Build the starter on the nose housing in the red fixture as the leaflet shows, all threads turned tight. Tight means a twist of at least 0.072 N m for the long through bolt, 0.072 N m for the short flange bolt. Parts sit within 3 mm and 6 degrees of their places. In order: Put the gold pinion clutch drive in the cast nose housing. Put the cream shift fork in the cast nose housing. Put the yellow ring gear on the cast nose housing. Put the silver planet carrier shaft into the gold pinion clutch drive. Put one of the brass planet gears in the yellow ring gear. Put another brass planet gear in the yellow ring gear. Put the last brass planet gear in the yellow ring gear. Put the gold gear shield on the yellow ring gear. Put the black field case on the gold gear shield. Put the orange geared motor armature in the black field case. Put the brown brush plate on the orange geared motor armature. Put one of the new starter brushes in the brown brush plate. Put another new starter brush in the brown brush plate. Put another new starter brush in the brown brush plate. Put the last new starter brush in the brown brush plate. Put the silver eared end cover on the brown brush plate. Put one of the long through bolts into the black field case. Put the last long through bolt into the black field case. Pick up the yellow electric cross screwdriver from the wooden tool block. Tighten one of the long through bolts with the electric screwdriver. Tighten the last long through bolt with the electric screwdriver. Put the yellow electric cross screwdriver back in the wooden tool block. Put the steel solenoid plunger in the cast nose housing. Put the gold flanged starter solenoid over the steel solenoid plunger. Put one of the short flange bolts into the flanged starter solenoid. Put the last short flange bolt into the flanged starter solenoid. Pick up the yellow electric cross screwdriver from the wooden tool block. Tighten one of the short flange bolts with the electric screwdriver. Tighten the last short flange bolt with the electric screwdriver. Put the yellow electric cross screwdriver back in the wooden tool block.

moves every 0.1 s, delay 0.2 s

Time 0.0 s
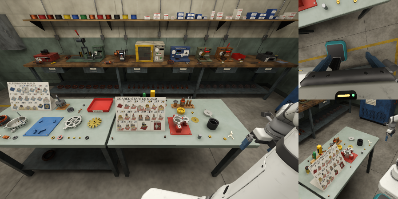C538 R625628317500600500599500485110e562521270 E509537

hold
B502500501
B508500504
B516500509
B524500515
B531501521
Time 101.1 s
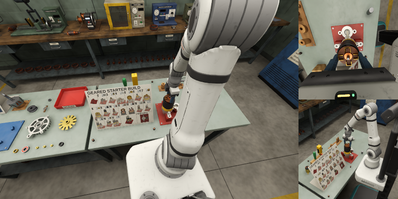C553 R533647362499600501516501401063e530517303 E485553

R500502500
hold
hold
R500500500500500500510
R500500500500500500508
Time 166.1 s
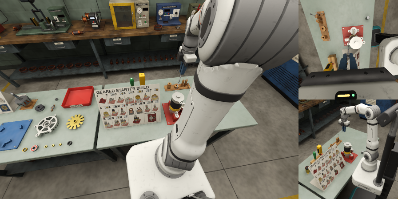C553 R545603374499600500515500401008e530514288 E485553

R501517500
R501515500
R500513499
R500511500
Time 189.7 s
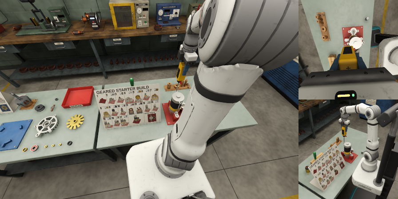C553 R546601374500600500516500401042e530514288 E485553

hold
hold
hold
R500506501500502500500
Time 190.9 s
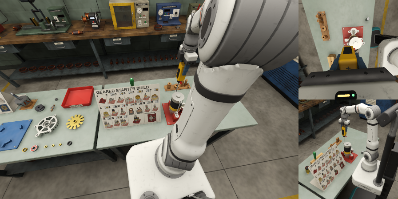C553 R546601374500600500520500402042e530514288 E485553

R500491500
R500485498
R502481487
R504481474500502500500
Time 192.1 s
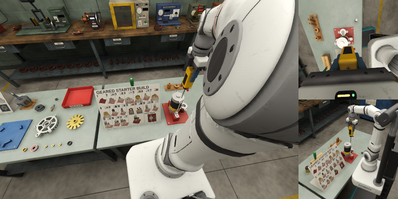C553 R549593351500600500515500401042e524513265 E485553

hold
hold
R500504499
R499509499
R499511499
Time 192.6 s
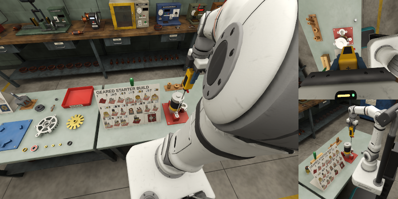C553 R549594350500600500515500401042e524513264 E485553

R500510500
R500508500
R500506500
R500504500
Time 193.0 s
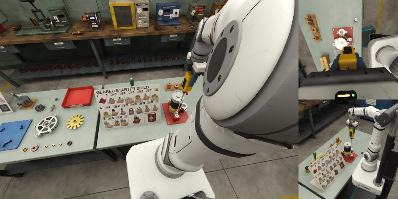C553 R549599350500600500515500401042e525513265 E485553

R500504500
R500504500
R500506500
hold
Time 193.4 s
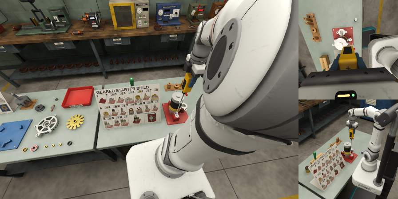C553 R549600350500600500515500401042e525513266 E485553

R500506500500501500500
hold
hold
R500506500
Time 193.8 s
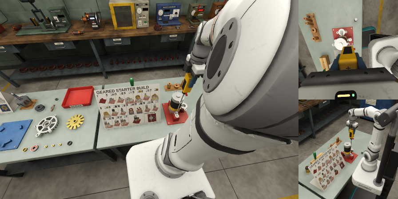C553 R549600350500600500515500401042e525513266 E485553

hold
hold
hold
hold
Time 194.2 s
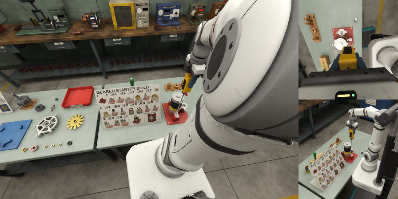C553 R549600350500600500515500401042e525513266 E485553

R500506500
hold
hold
hold
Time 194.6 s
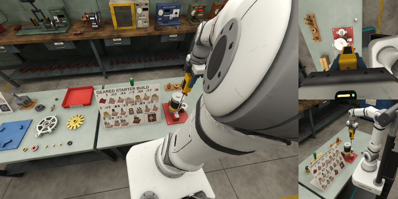C553 R549601350500600500515500401042e525513266 E485553

hold
R500506500
hold
hold
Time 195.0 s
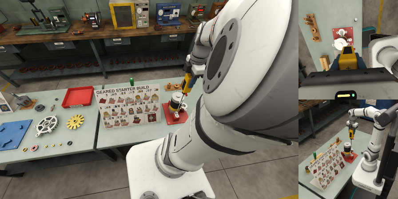C553 R549601350500600500515500401042e525513266 E485553

hold
hold
hold
R500506500
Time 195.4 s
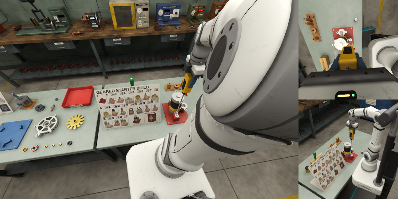C553 R549601350500600500515500401042e525513266 E485553

hold
hold
hold
hold
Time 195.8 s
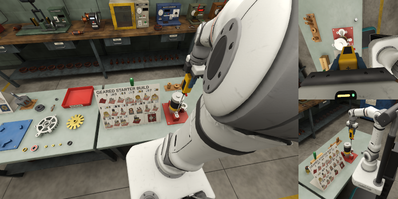C553 R549601350500600500515500401042e525513266 E485553

hold
hold
R500506500
hold
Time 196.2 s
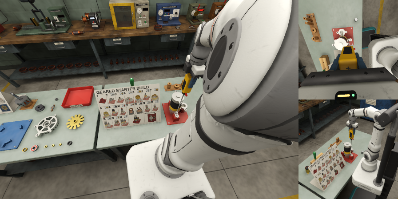C553 R549601350500600500515500401042e525513266 E485553

hold
hold
hold
hold
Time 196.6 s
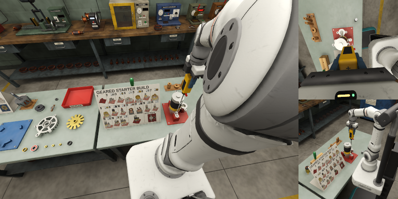C553 R549601350501600500516500401042e525513266 E485553

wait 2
R500502500
R500499500500502500500
R500498500500499500500
R500498500500497500500
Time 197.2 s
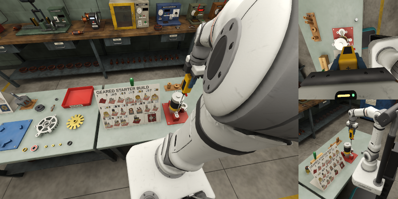C553 R549601350500600500517500401042e525513266 E485553

hold
R500496500
R500489500
R498481502500499500500
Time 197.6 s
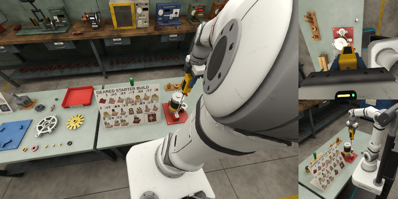C553 R549600350500600500520500402042e525513266 E485553

R487477513
R475481525500500500500
R463493537500501500500
R457505543
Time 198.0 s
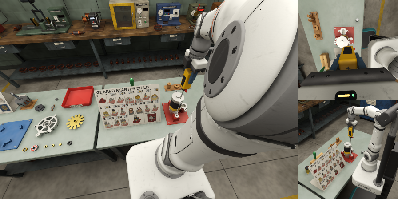C553 R544593355501600500520500402042e526513267 E485553

R454514545500501501500
R454519545500501501500
R455523544
R456524544501501500500
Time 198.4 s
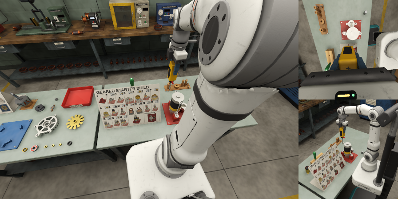C553 R527597372501600499519499402042e527513283 E485553

R456526543501502500500
R457527543
R458530542500501501500
R458531542500501501500
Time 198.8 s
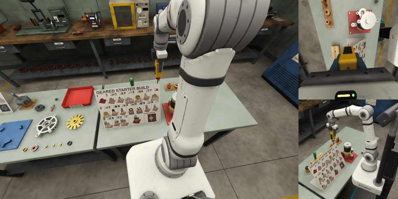C553 R509608389501600500517500401042e523517304 E485553

R460532540
R462532537501501500500
R468530531
R475527525
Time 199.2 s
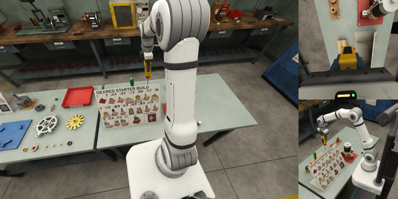C553 R491622407501600499515499401042e515527323 E485553

R484521517
R492516509
R497508503
R499502501
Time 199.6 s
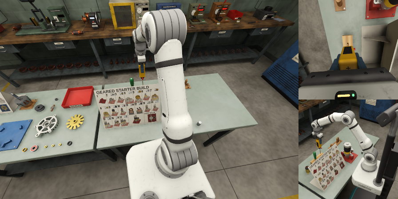C553 R485630413501600500515500401042e510534332 E485553

hold
hold
hold
R501507499
R501514498500501501500
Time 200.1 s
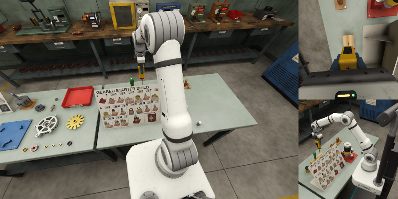C553 R485631413501600500515500401042e510534333 E485553

R501516498
R500512499
R500510499
R500511499
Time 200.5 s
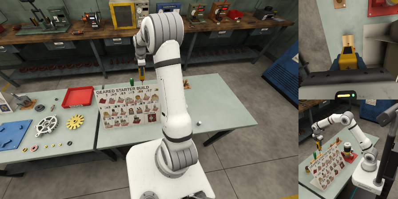C553 R485637413500600500514500401042e509535334 E485553

R500516500
R500522499
R500526499
R500525499
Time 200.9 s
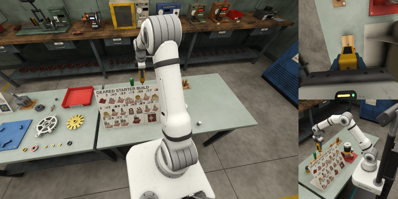C553 R485643413500600500514500401042e509538337 E485553

R500519500
R500513500
hold
R500501499
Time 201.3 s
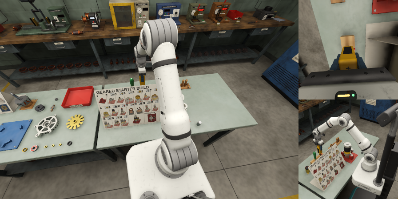C553 R485652413500600500514500401042e508541340 E485553

hold
hold
R500500500500500500512
hold
hold
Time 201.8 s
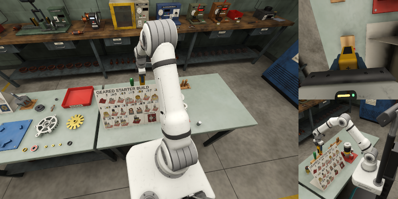C553 R485652413500600500514500401042e508541340 E485553

hold
hold
hold
hold
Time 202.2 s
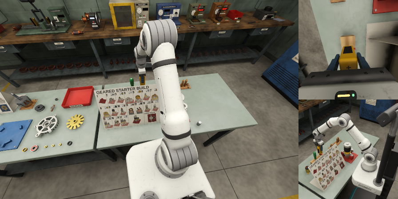C553 R485652413500600500514500401054e508541340 E485553

hold
R500495500
R500488500
R500481500
R501476499
R500473500
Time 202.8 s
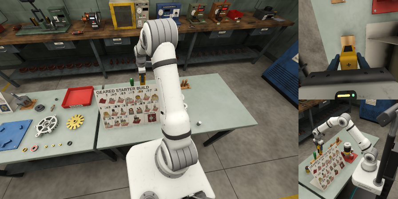C553 R485649413500600500514500401054e508539339 E485553

R500472500
R502469498
R508463494
R520462486499500501500
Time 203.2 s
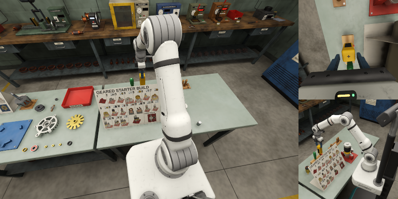C553 R485637413500600500514500401054e509535334 E485553

R534468475498501501500
R546479467497502502500
R550487463498503502500
R552494463498503502500
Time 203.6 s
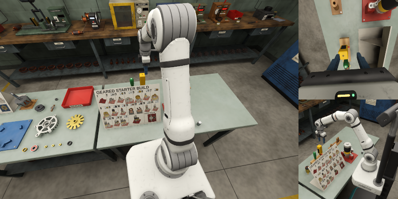C553 R497625404498600498513499401054e517527323 E485553

R552498462498502502500
R552502463498502502500
R552505462498502502500
R552508463498502502500
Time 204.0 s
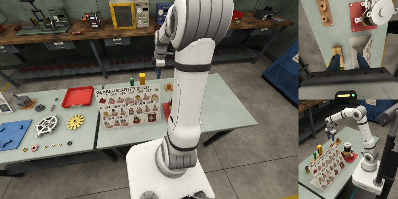C553 R520624387494600496509497401054e525520311 E485553

R551510463499502502500
R551512463499503503500
R551514463499503503500
R551517464499502502500
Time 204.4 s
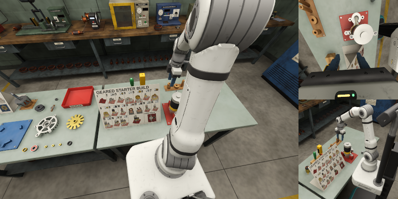C553 R538627374490599495507496400054e532517302 E485553

R550519465500502502500
R548522466500502502500
R548524466501502502500
R547528467501502502500
